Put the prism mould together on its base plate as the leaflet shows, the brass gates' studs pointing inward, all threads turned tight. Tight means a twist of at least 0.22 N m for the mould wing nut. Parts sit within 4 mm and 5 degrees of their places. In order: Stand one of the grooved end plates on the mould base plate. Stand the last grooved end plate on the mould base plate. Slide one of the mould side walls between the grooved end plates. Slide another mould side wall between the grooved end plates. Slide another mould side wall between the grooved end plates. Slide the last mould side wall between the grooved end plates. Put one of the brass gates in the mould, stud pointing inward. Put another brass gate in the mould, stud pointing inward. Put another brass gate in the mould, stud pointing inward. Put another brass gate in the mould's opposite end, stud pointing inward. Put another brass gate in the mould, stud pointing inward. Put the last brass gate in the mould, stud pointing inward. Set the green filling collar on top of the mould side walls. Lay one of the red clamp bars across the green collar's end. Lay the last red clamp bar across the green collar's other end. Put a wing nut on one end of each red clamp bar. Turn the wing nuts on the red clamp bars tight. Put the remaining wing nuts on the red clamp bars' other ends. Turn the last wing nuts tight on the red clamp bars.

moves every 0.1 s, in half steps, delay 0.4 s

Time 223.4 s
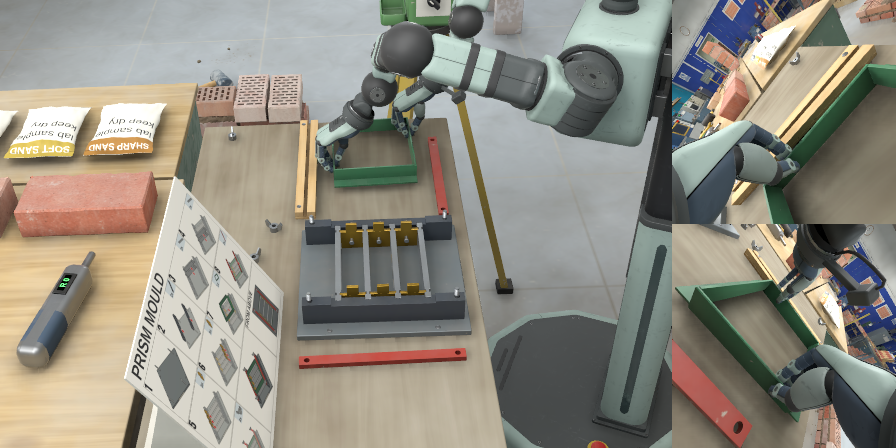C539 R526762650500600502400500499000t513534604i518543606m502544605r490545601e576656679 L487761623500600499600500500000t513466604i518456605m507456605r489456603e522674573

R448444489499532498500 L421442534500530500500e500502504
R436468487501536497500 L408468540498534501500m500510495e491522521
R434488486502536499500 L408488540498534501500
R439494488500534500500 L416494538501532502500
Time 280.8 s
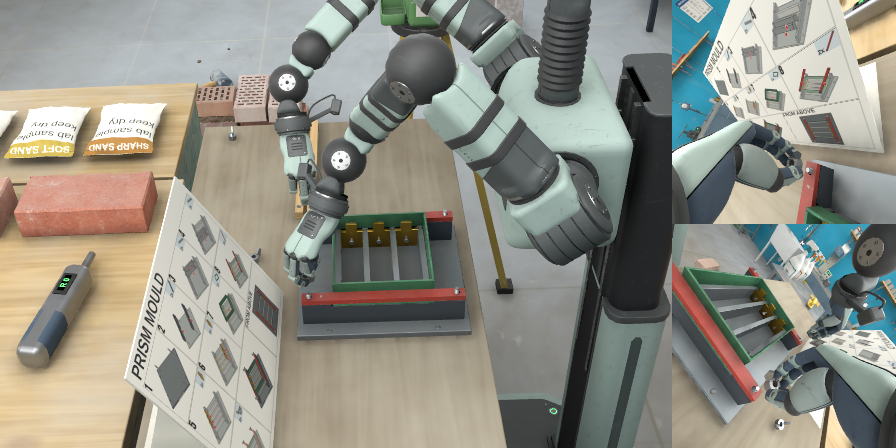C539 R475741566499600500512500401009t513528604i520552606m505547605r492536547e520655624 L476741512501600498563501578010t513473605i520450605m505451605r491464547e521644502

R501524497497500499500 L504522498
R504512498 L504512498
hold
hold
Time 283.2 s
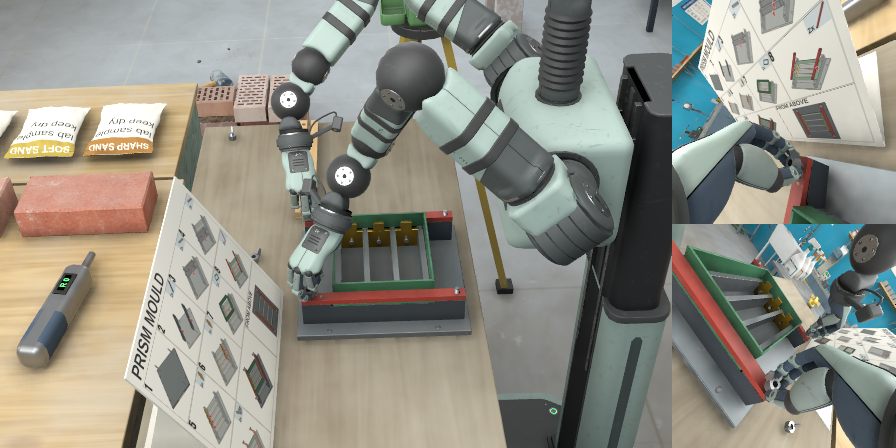C539 R475749565499600498512498401009t513528605i520551606m505547605r492536547e516659624 L477748511499600496563504578010t512473605i520450605m505451605r491464547e518648505

L502506504
L501504502
L499504498
L500504496
L504506494
L505506496
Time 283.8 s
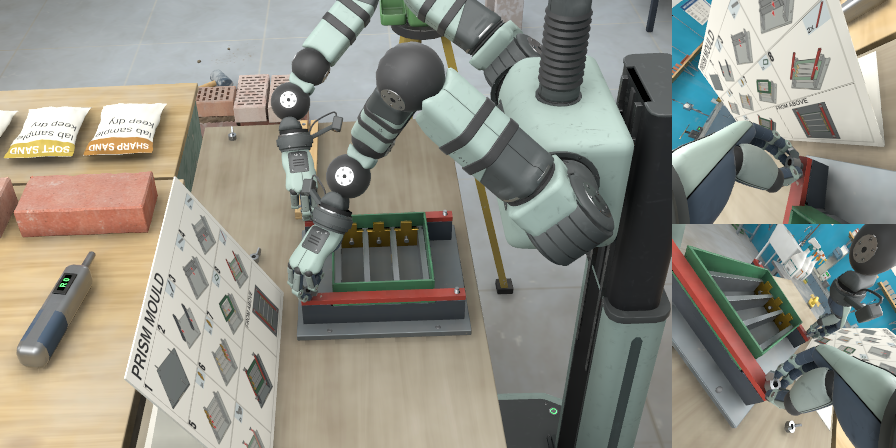C539 R475749565499600498512498401009t513528605i520551606m505547605r492536547e516660624 L477748511499600496563504578010t512473604i520450605m505451606r491464547e518648505

L506506500
hold
L502506499
Lt502489497m501502499
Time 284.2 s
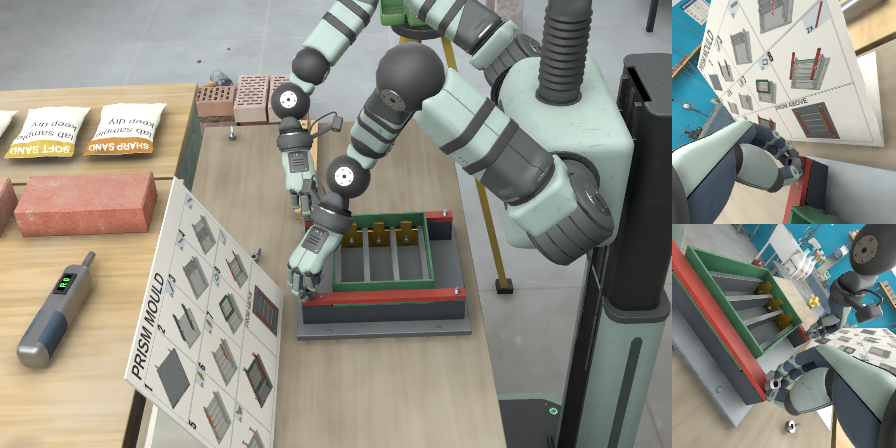C539 R475749565499600498512498401008t513528604i520551606m505547605r492536547e516660624 L477748511499600496563504578010t513473604i520450605m505451605r491464547e517648505

Lt502488496
Lt502487496
Lm500502499
R503500497502502499500t503514495i498489496m500498499 L501500497500502500500t502484494i498509497
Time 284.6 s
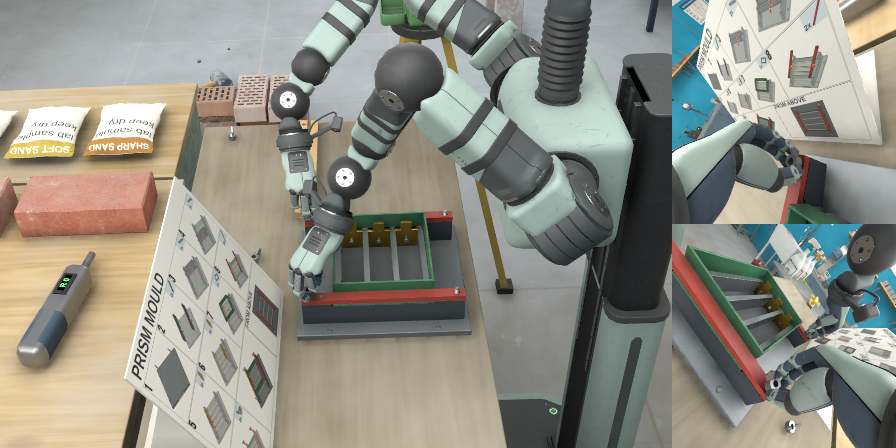C539 R475749565499600498512498401008t513528604i520551606m505547605r492536547e516660624 L477749512499600496563503578009t513473605i521450605m505453605r491464547e517649505

R503500497504512498500t503518493i498487495m500496498 L500498500504512500500t503480492i497511496m499505497
R506498498504526498500 L500498504508528499500
R506498498502558499500t504518493 L499496503506558498500i497512496m500506497
R504500498502586499500 L499496503502586499500
R504498498500598500500t507519493 L499496503501598502500e502484404
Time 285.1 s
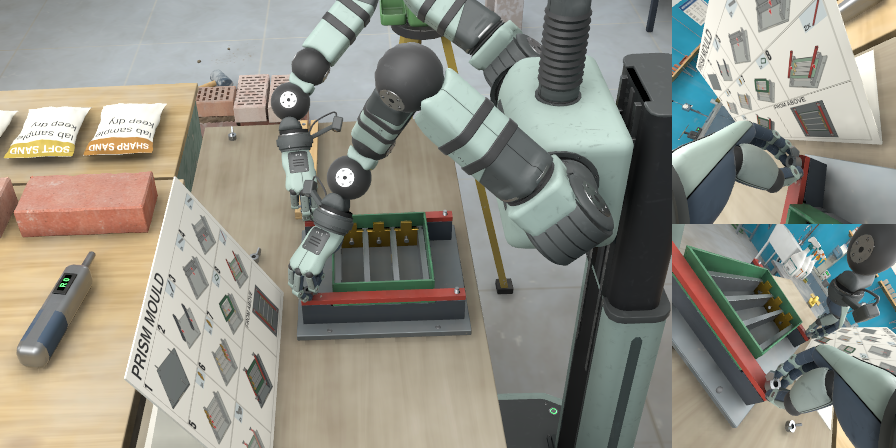C539 R475749565500600498511498401008t513528604i520551606m505547605r492536547e516659624 L477749512499600496564503577009t513473604i521450605m506452605r491464547e517649505

R503498497500600500500 L498494501502600504500
R502500495500600500500 L498494501502598504500e514492386
R504500494500596500500 L497494499502594504500e524488415
R504500494499592503500e479474422 L497494499499592503500e521494435
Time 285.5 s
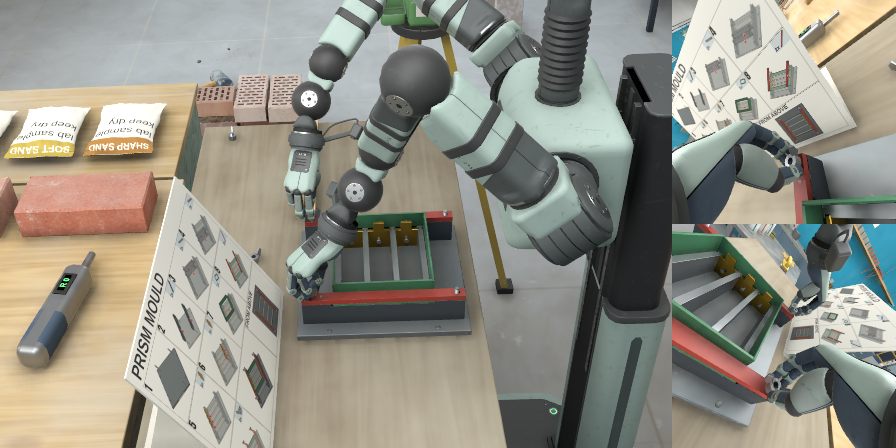C539 R476749565500600500465501407008t510528604i521550605m505547605r492536547e520657628 L477749512501600499592499540009t514472604i519449606m505452605r491464547e519645496

R504500494499590503500t509520493 L497494499499592503500e511510431
R503500492500592500500 L499494498501592502500t499482493
R503500492500594500500 L499496498501594502500
R503500490500596500500 L499496498501594502500
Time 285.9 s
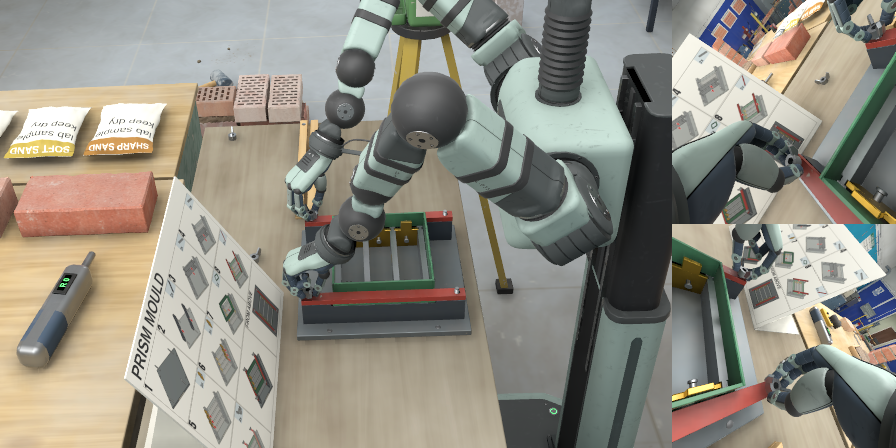C539 R476749566501600501412501453008t510528604i521549605m505547605r492536547e521651622 L477750512501600500595499470009t515472604i519449606m506452605r491464547e521643474

R501502491498600501500t510520492m500495498 L502496499498598501500
R501502491499602503500 L502498499498602501500
R499502492501604502500e483540422 L502498499498604501500
R499502492500604500500 L504498498498606501500t498483494i498514495
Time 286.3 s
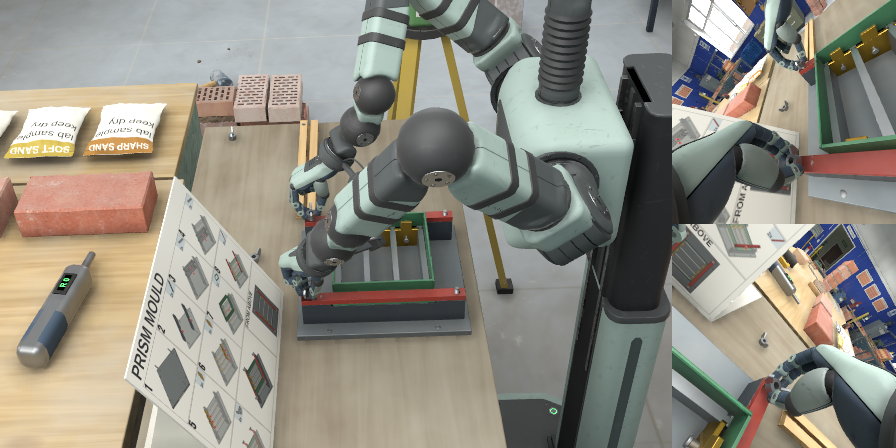C539 R476749566501600501400501509008t510528604i521549605m505547605r492536547e518646598 L477749512501600500562500422009t516472604i519449606m506452605r491464547e522647461

R499502492498604501500t512520492i497489496m499495498 L504498498497604499500
R497500493499592503500e486542450 L504498498497592499500
R497496493501554502500e496522465 L506494498497554499500
R496494495e503506481 L505490496
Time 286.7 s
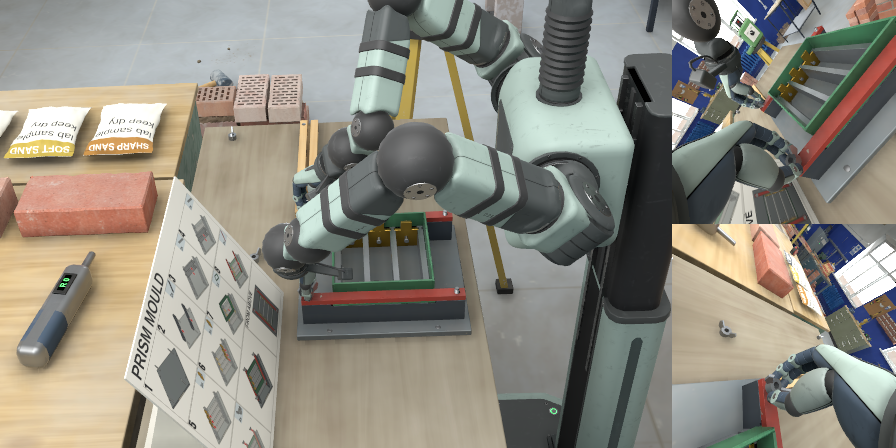C539 R476749566501600501440500580008t510528604i521549605m506547605r492536547e516650578 L477749513499600500485500401009t515471604i520448606m506451606r491464547e516652462

R496494495498504501500e504500494
hold
L505492496499500498500
hold
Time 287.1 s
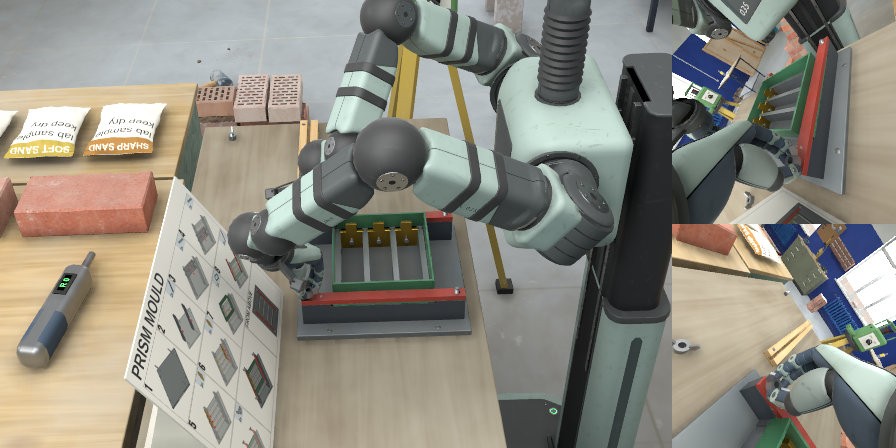C539 R476749565501600501487499599008t512529604i520551606m505547605r492536547e514657569 L477749513500600500437500422009t513471604i520448606m506450606r491464547e509657473

hold
R497500497t506512496i499491497m500497498 L503496497t501490497i498509497m500506497
R497500497499498503500t501503499i500498499m500499499 L503498497500496500500t500498499i500502499m500502499
R496490495499484503500t500499500i500501500m500501500 L503486497499484498500t500501500i500499500m500499500
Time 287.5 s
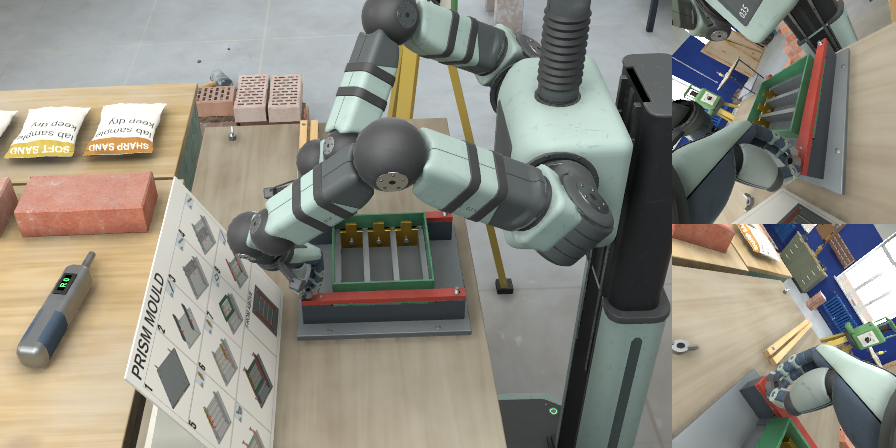C539 R477749565501600500488500599008t513529604i520551606m505547605r492536547e514657568 L477749513500600500437500423009t512470604i520448606m506449606r491464547e509657473

R496476495499470503500 L503472497499470498500
R497464497501462502500t501499500i499500500m500501500 L504464498497462499500t500501500i499500500m500500499
R499462498500456500500t500499500i499500500 L504466500499454498500t500502500i499499500m500499500r500500501
R501476502500430500500t500496500i500503500m500505500r500499502 L503478501499430498500t501505500i500496499m500496499r500501504
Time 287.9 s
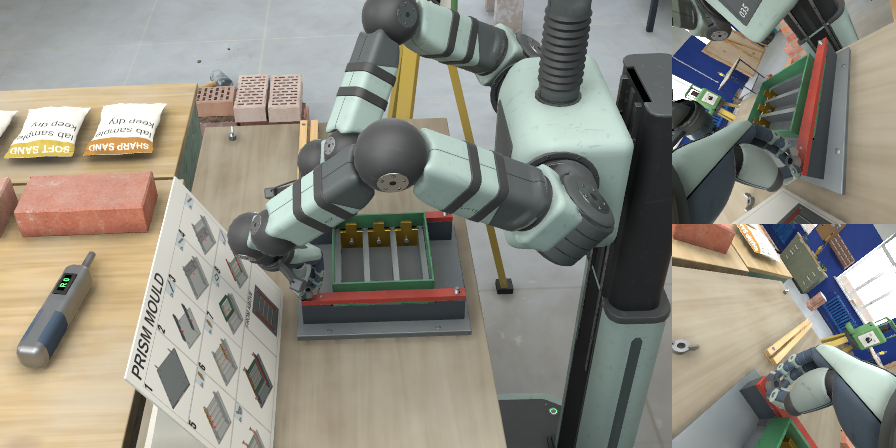C539 R477749565501600500487500599009t512528604i520552606m504548605r492536547e514657568 L477749513499600501438500421011t512471604i521447606m506449606r491464547e509657473

R502490504498404501500t500494501i500505500m500508500r500499504 L503490501500404500500t501506500i500496499m500495499
R503496503497390499500t500495500i501503499r500498505 L503496503500388500500r500501504
R503498503500388500500m501503499r500499505 L503496503502386499500i500499500r501501504
R502498504500390500500t500499500m501501500r500499504 L502496504502390499500r501501504e533472495
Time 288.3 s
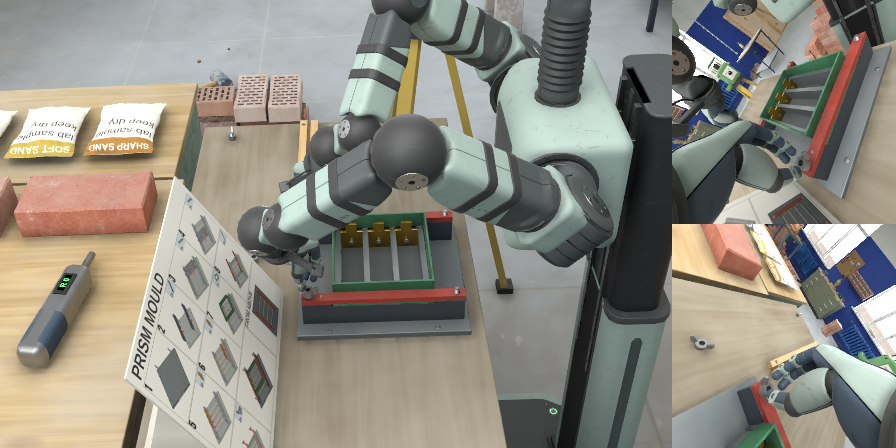C539 R476743564500600501457500590012t513527604i519553606m504549606r492536547e519650571 L477742512500600500465500406013t512473604i520446606m506447606r491464547e515652467

R499498503498392501500r500500503e511492621 L499496503502392499500r500501503
R498498505498396501500e521494604 L500498504500396500500e513468553
R500498504498398501500e524494574 L502498506500400500500r500500501e500478558
R501496502500400500500e513508568 L504498505502402499500e484492561
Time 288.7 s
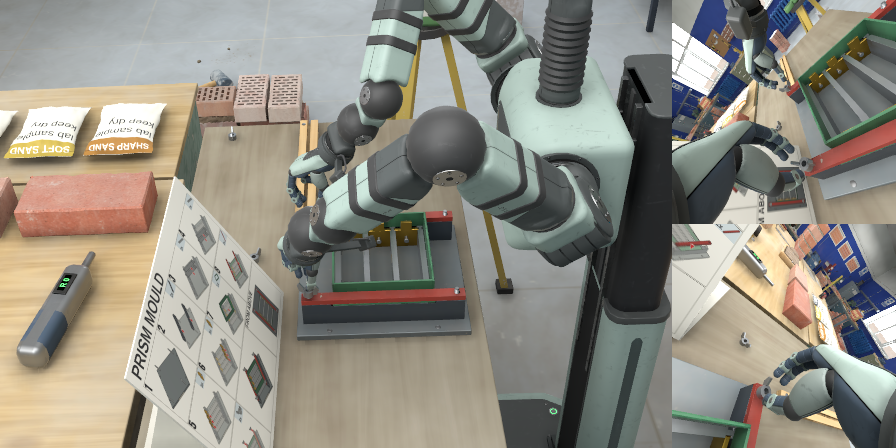C539 R476742565501600501405500532022t513522604i520557605m505556605r492534553e523641586 L477742512501600500543500410022t512478604i520443605m506443605r491466553e525645459

R500496500501402502500 L503500503502402499500e470506570
R498500501500398500500 L501502502502400499500e465512590
R499500503500392500500 L500500504499394498500m500501500
R502498504500388500500 L502500504499388498500
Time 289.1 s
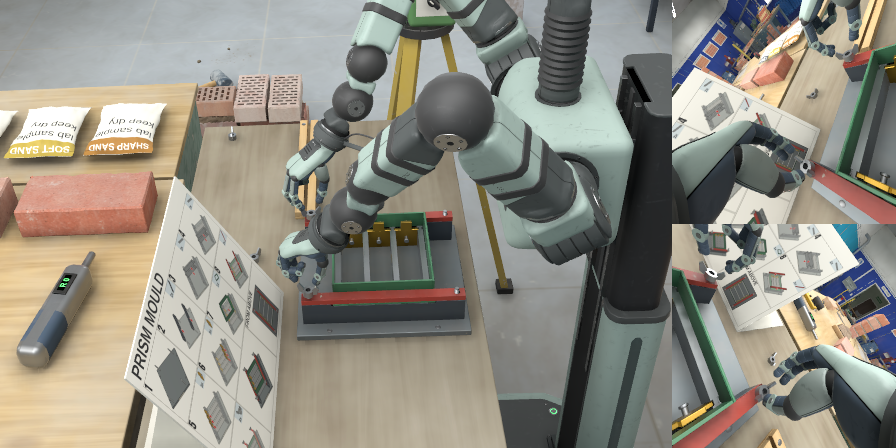C539 R476742565501600500409501458023t513522605i520557605m505557606r492534555e527639606 L477742512501600500593499464023t512478604i520443606m506443605r492466555e528639467

R503498501500386500500 L503502503499386498500e482528604
R504504498500406500500t500501500i500501501m500499500 L504506500500400500500
R502518495500462500500i500499501 L503520497500436500500i500501500
R503528497500512500500t500502500i500498500m500498500 L503532497500468500500t500499500i500502499m500501500
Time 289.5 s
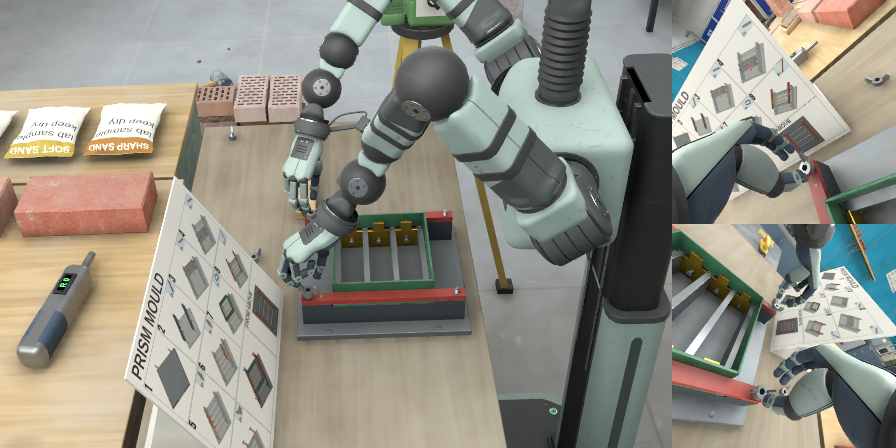C539 R476742565500600501463501407023t513522605i520557605m505557606r492534555e525645619 L477742512500600500593500537022t512478604i520443606m506443605r492466555e523640485

R504532498500532500500 L506534498502482499500t500497500i500503500m500502500
R504526500500534500500t500503500i500496500m500497500 L504526500t500501500i500501500m499500500
R502514499500538500500t500505500i500495500m500494500 L502514499500514500500t500498500i500503500m500503500
R502504499500540500500t500505500i500495500 L502504499500532500500t500497500i500505500m500505500
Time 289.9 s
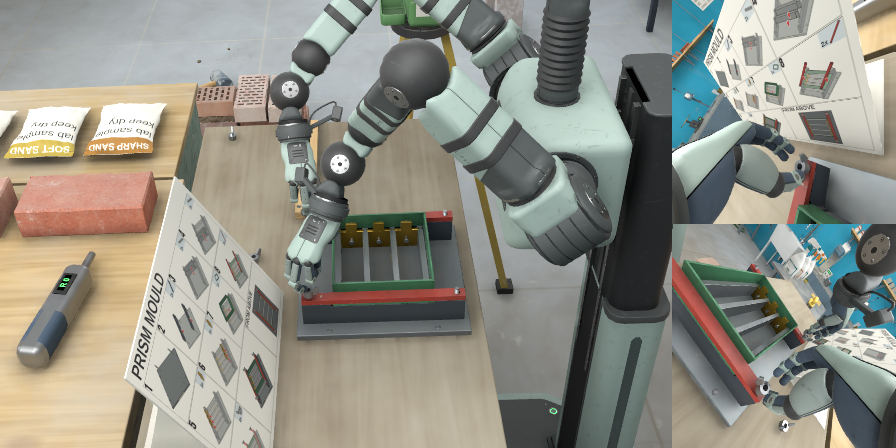C539 R475744565500600500512500401022t513522605i520557606m505556606r492534555e518651615 L477743512500600500557500582022t512478604i520443606m506444605r492466555e519646502

R503498497500540500500t500502500i500496500 L503498497500540500500i500505500
R503498497500548500500t501506498i499496499m500498498 L504498498500550500500t500497500i500505500m500499500
R502500499500572500500t502514495i498494497m499495496r500500498 L502498499501572502500t500497501i500500499
R502498499500592500500t503520493i498493497m499492496 L502498499501590502500t500499500i500503499m500502499
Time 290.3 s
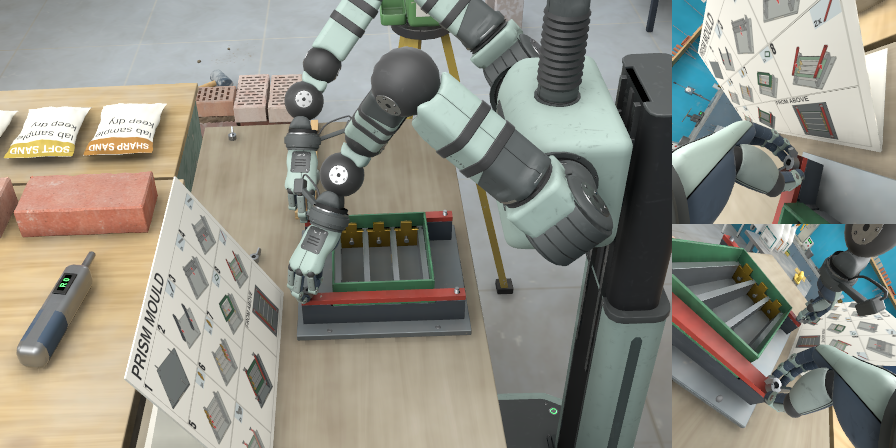C539 R476750565500600500483500401014t513526605i520553606m505552606r492534555e518652618 L477749513500600500557500582018t513477604i520447605m505446605r492466555e516650504

R503498497500600500500t503514495i499495498m499494497r500500497 L502498499501598502500t501492498i499506498m500507498r500500499e499490397
R500498496501600502500 L501498497499598503500t501486495i498511497m499510497r500500497e501496381
R500498496501596502500t504514495i499493498m500493497r500500498e491484419 L500498496499596503500t502484494i498512496m499510496e517492398
R500498496500594500500t504517494m500493497r500500498e477506434 L500496496499594503500t501485495i499510497m499508497e525488425
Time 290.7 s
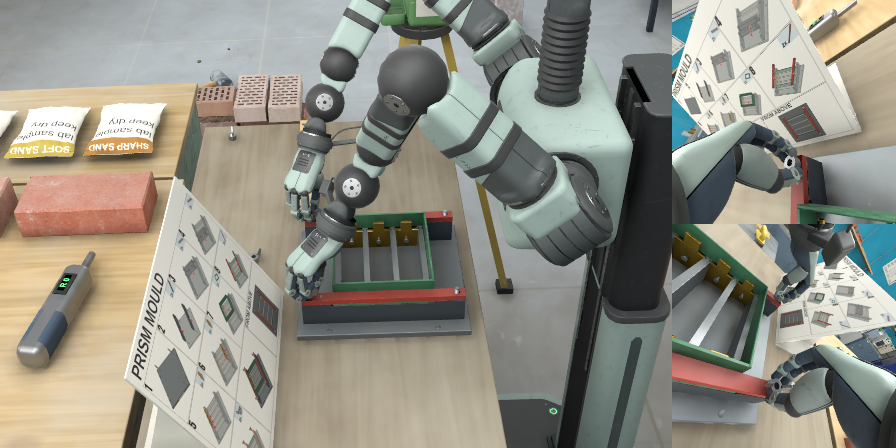C539 R476750565501600500442500418012t512527604i520551605m505551605r492534554e522649618 L477749512500600500587500550014t513474605i520448606m506446605r492466555e518646498

R501498497498594501500t505518494m500493497r500500498e475512417 L498496496499592503500t500487495i499509497m500505498r500500498e520500432
R501500497500596500500t505518494i499493498m500493497r500500498 L498496496499594503500t500485495i498510497m500506498r500500498
R500500496502600499500r500500498 L498496496498598501500t500483493i497511496r500500498
R500500496502602499500r500501498 L498498494498602501500r500500498
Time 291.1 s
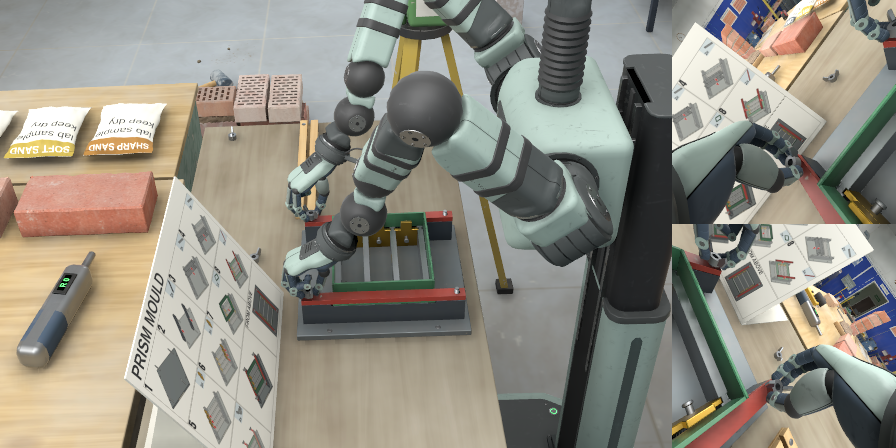C539 R476750565500600501405501468011t511527604i520550605m505550605r492534552e522643605 L477749512501600500599499489010t513473604i520450605m505450605r492466553e520643477

R501500497500602500500 L498500496498604501500m500506497r500500498
R501500497500602500500 L499500498498602501500t499484494r500499498
R501500497500604500500t506518494i498493497m499492497r500501499 L501500497498602501500
R501500497500596500500t505513496i499495498m499494498 L501500497497600499500
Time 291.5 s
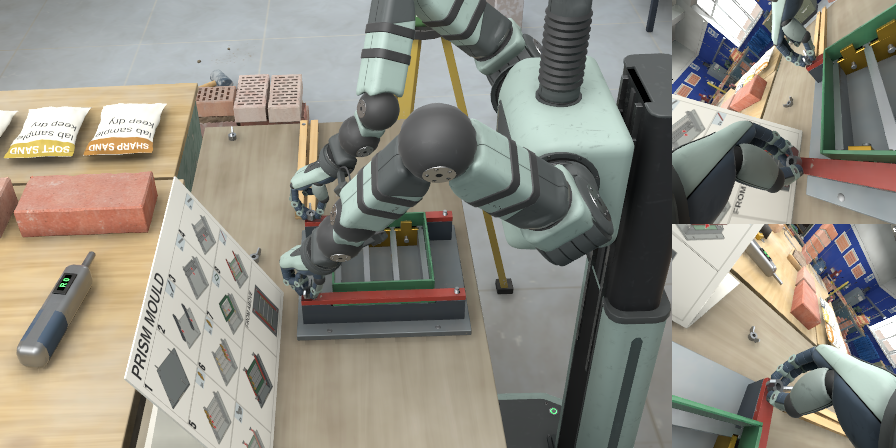C539 R476750565501600500410500544010t511528604i520549605m505550605r492534549e519645585 L477749513500600500563500422009t514472604i520449606m505451605r492466550e522646462

R501500497499570498500t502504499i500498499m500498499 L501500497497602499500t498485494i498513495r500499499
R501498497499534498500t500499500i501500500m501500500r500499501 L503500497496596500500t498489496i499510497m500505498
R501486497499500498500t500499500m501500500 L503500497496570500500t500496499i499503499m500502499
R503474497499476498500t500499500i500501500m500500499 L503498497497536499500t501500500i499500500m500501500r500501501
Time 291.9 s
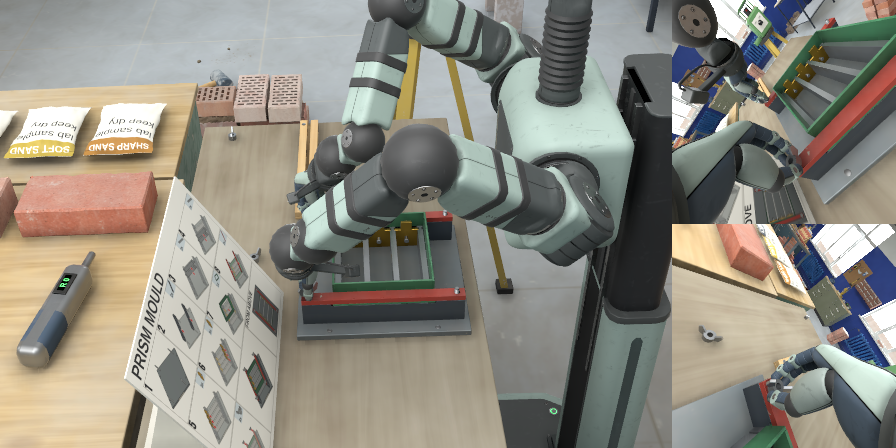C539 R476749565500600500463500593010t511528604i520550605m505551605r492535548e517652571 L477749513499600501494501400009t515471604i520449606m505451605r492465548e517652461

R504466498498464501500t500499500i499502500m500500499 L503486497497500499500t501501500i499499500m500499500
R504466498500458500500t500497500i499504500m500502499 L503474497497474499500i500499500
R504478500500436500500t501496500i500505500m500504500r500499503 L504464498497462499500t500502500m500500499
R503492501500410500500i500504500r500499505 L504464498499458498500t500504500i500498499m500498499
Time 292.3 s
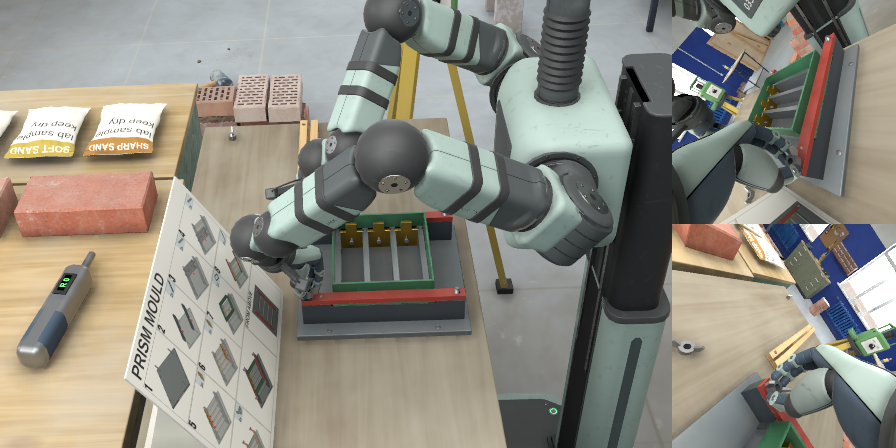C539 R475748565500600500480500598013t511526604i521550605m506553606r492535548e515656568 L477749513500600501440501420010t514472604i520448606m505450605r492464547e510657471

R502498504499396498500t502498500i500503500 L503476501499434498500t500505500i500495499m500495500r500500502
R502498504499396498500r500500504 L502490504499410498500t499504500i500496499r500501504
R501498502498394501500m500501500 L501496502500396500500i500498500r500501505e545476456
R501498502498394501500 L500498500500394500500t499501501r500501504
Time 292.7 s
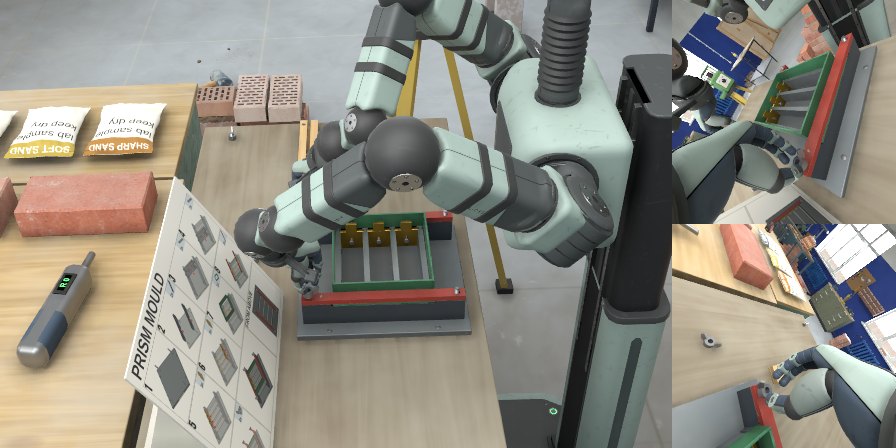C539 R476742564500600500442500582019t511524604i520555605m505555605r492534550e521647572 L477744512500600500456500410013t514473604i520446606m505448605r492465548e513653468

R502498504498396501500e511500621 L501498502502396499500i500501500r500500503
R500498506498400501500e520498591 L502498504502398499500
R500496504498400501500e515506578 L502496504500400500500
R501496502500398500500 L503496503500400500500r500500501e509464574
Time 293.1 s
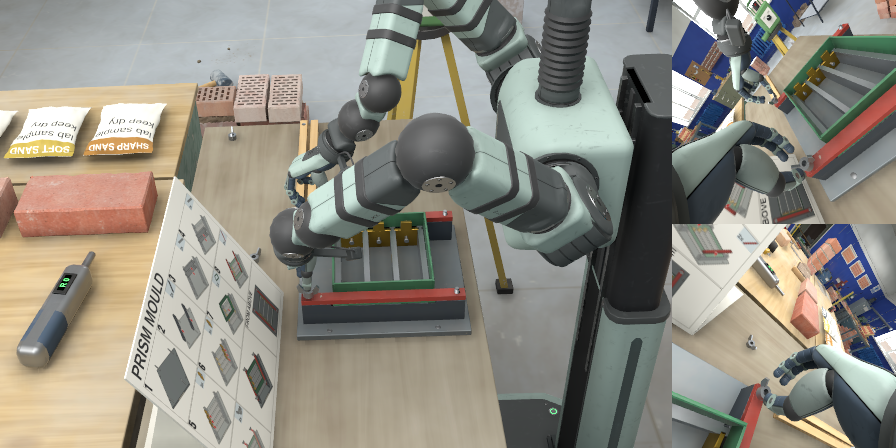C539 R476743564501600501402501518022t513522604i520557605m505556605r492534555e524640589 L477742512500600500519500402022t514477604i520442605m505444605r492466553e522648460

R499498503500398500500 L502498506502402499500e493480574
R499500503498398501500 L502500506502402499500e479500569
R498500501498396501500 L502502504502398499500e470508586
R500500500500396500500 L501500502502396499500
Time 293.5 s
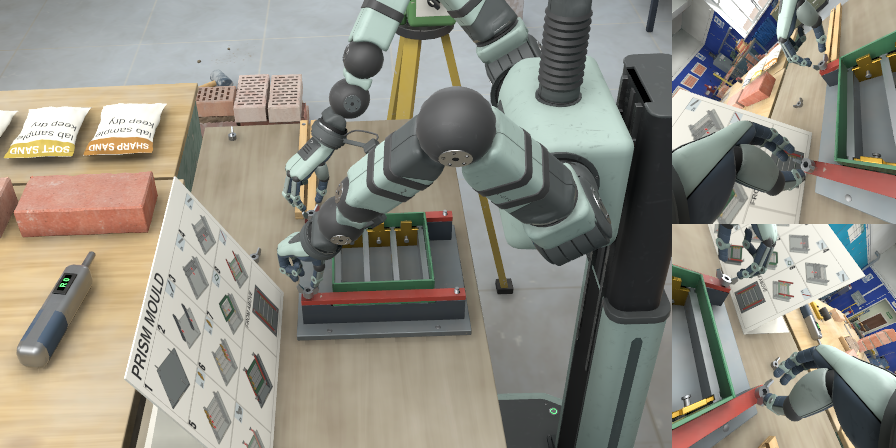C539 R476742565501600500415501447022t513522604i520557605m505557605r492534555e528640610 L477742512501600500581499442022t513478605i520443605m505443605r492466555e528641463

R502498499501394502500 L503500501500394500500
R504498500500394500500 L504500500499392498500
R504498500500424500500 L504502500501392497500
R503500497500468500500 L502502499501396497500e472542563
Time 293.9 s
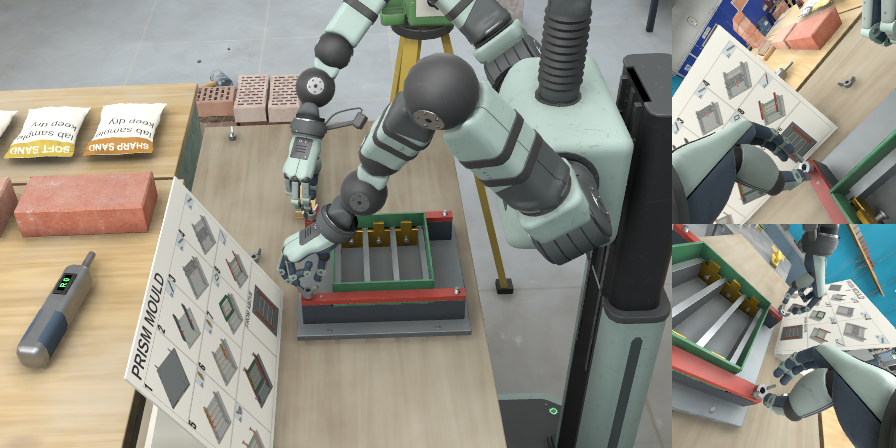C539 R476742565500600500464500407022t513522604i520557605m505557605r492534555e524647620 L477742512501600500600499501022t513478605i520443605m505443605r492466556e525639478

L504500498500424500500
L504500500500466500500
hold
hold
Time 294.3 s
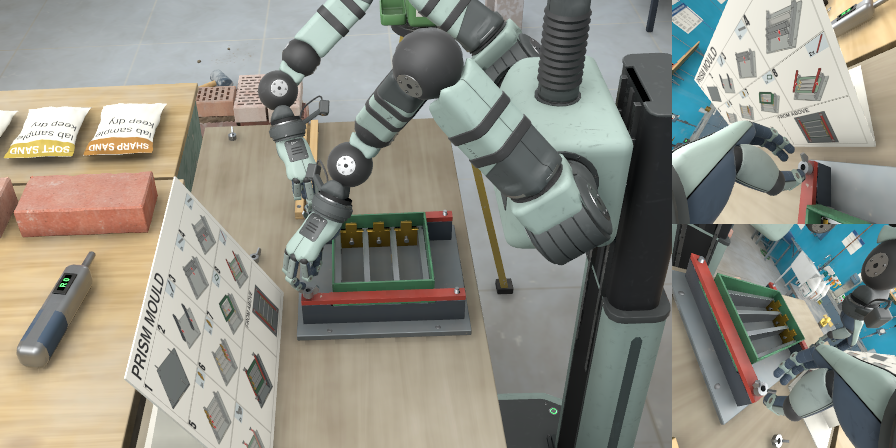C539 R475742565499600500535500406022t513522604i520557605m505557605r492534555e516652613 L477742512500600500563500578022t513478605i520443605m505443605r492466556e523642501

R504512498502496499500 L501514497500498500500
R502528499502492499500t500502500i500499500 L501530497500492500500t499499500i500502500m500501500
R501534497500490500500t501508498i499497499m500497499r500500499 L499536498500488500500
R501530497t500502500i500498500m500498500r500500501 L499532498500492500500t500498500m500502500
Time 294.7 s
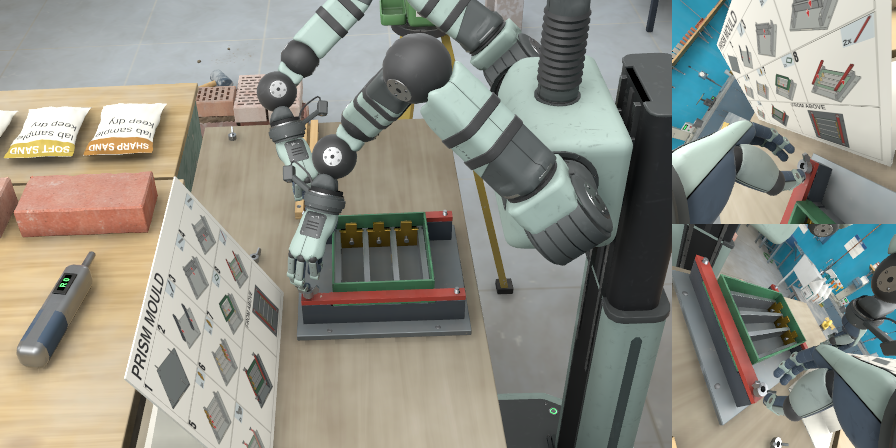C539 R476742565500600500536500407022t513522604i520557605m505557605r492534555e516653613 L477742512500600500542500591022t513478605i520443605m505443605r492466556e520646506

R502518499500510500500t500503501i500497501m500497501 L504518498500510500500t500494500i500504500m500505500
R504506498500528500500t499496501m500497501 L506504500500530500500i500505500
R504498498501538502500i500495500m500496500 L504496498501538502500t500494500i500505500m500505500
R504496498501546502500t500497500i500499499m500495500 L504498498501544502500t500498499i500501500m500501499
